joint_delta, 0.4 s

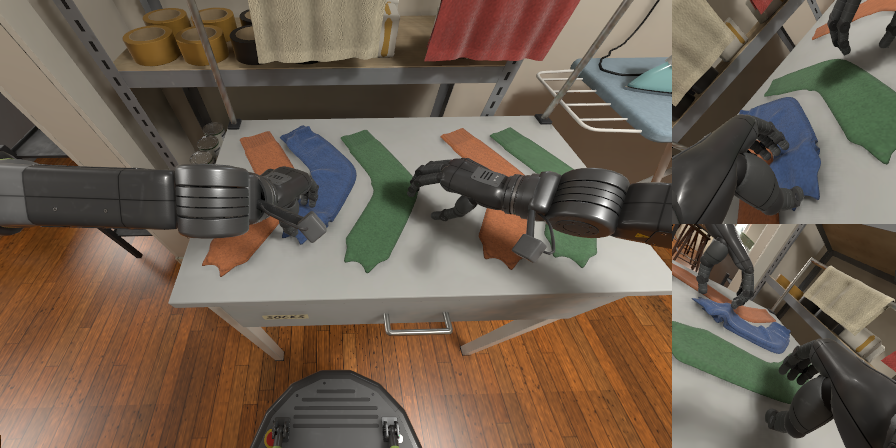R joints 132 69 -141 124 -117 3 -154, 474 -173 863, 29 35 -89, 58 68 45, 47, tips 15 16 125, 21 78 125, 4 78 125, -12 78 122, -28 80 110. L joints 100 42 -93 133 45 -73 76, 445 62 863, 12 -5 -99, -92 38 -13, 51, tips 15 -14 125, 21 -79 125, 4 -79 125, -13 -80 122, -28 -81 109. Torso joints 182. Base. Head 0 46. Camera 153 -1 1253, 57 0 -82, 0 -100 0

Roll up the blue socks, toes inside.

R506500496502502500500500t500500500i500501500m500500500r500499500l500500500 L523494505480578498476499t500500499i499500500m500500500r500500500l500500500 T499 B500500500
